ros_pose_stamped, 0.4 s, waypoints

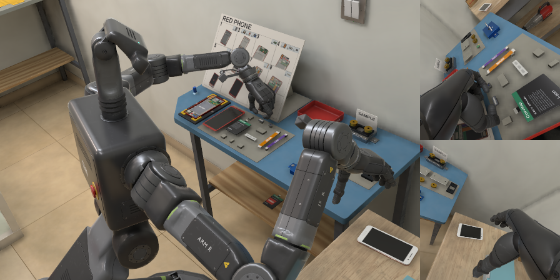R 430 -425 247, 0 0 -100, 100 0 0, 96, tips 15 -12 123, 21 106 124, 4 106 125, -13 107 122, -28 104 102. L 564 210 26, 0 0 -100, -22 98 0, 15, tips 17 -26 106, 17 -68 108, 6 -43 74, -10 -40 66, -22 -39 60. Base. Camera -128 -988 993, 30 74 -60, 88 -45 -12
right_pose: {position: {x: 0.4301, y: -0.4255, z: 0.2471}, orientation: {x: -0.707, y: -0.707, z: 0.000, w: 0.002}}
right_gripper: {position: 0.0960}
right_thumb: {thumb_x: 0.0149, thumb_y: -0.0120, thumb_z: 0.1231}
right_index: {index_x: 0.0211, index_y: 0.1056, index_z: 0.1242}
right_middle: {middle_x: 0.0039, middle_y: 0.1063, middle_z: 0.1253}
right_ring: {ring_x: -0.0125, ring_y: 0.1067, ring_z: 0.1216}
right_little: {little_x: -0.0282, little_y: 0.1043, little_z: 0.1022}
left_pose: {position: {x: 0.5636, y: 0.2098, z: 0.0265}, orientation: {x: 0.110, y: -0.994, z: 0.000, w: 0.001}}
left_gripper: {position: 0.0145}
left_thumb: {thumb_x: 0.0172, thumb_y: -0.0262, thumb_z: 0.1060}
left_index: {index_x: 0.0172, index_y: -0.0682, index_z: 0.1076}
left_middle: {middle_x: 0.0064, middle_y: -0.0434, middle_z: 0.0743}
left_ring: {ring_x: -0.0098, ring_y: -0.0399, ring_z: 0.0663}
left_little: {little_x: -0.0216, little_y: -0.0390, little_z: 0.0595}
base: {forward: 0.0000, left: 0.0000, turn_left: 0.000}

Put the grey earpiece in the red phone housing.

right_pose: {position: {x: 0.4300, y: -0.4253, z: 0.2471}, orientation: {x: -0.707, y: -0.707, z: 0.000, w: 0.001}}
left_pose: {position: {x: 0.5655, y: 0.2094, z: 0.0050}, orientation: {x: 0.125, y: -0.992, z: -0.001, w: -0.002}}
left_gripper: {position: 0.0142}
left_thumb: {thumb_x: 0.0171, thumb_y: -0.0262, thumb_z: 0.1060}
left_index: {index_x: 0.0171, index_y: -0.0679, index_z: 0.1076}
left_middle: {middle_x: 0.0056, middle_y: -0.0434, middle_z: 0.0744}
left_ring: {ring_x: -0.0098, ring_y: -0.0399, ring_z: 0.0659}
left_little: {little_x: -0.0214, little_y: -0.0390, little_z: 0.0595}
base: {forward: -0.0001, left: 0.0000, turn_left: 0.000}
